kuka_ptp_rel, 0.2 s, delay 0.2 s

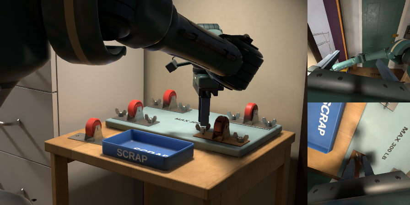R joints 62 34 -55 63 -119 94 -86, 578 -293 66, 1 1 -100, 95 30 1, 24. L joints 64 9 -30 97 -71 70 -45, 400 -85 470, -26 -96 -7, -93 27 -26, 110. Torso joints 450. Base. Camera -588 -463 398, 94 24 -24, 25 -97 1

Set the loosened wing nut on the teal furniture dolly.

R: PTP_REL {A1 -0.33, A2 -0.38, A3 -0.28, A4 -0.76, A5 -0.21, A6 -0.78, A7 -0.45}
